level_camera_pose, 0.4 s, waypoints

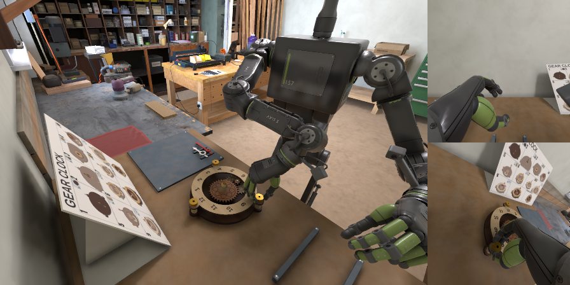R 144 453 407, 0 100 0, -100 0 -2, 18, tips 14 29 124, 24 61 126, 5 63 125, -10 43 56, -22 42 51. L 255 333 201, -81 58 -7, 35 58 74, 50, tips 15 -15 124, 23 -79 126, 6 -79 125, -10 -41 66, -21 -39 59. Base. Camera 1362, 1 54 84, 100 -2 0
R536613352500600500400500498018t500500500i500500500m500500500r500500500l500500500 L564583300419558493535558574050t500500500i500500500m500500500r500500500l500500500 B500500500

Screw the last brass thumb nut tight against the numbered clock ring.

R536614352500600501401500483033t501494500i499510500m500508500r500498504l501498503 Li500500499
